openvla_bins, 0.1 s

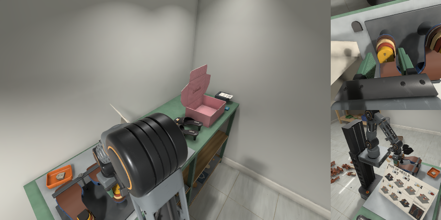R -194 307 613, 2 86 52, -65 41 -65, 53. Base. Camera 741, 0 -85 -53

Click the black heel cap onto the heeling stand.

130 115 121 129 122 124 143 128 128 128
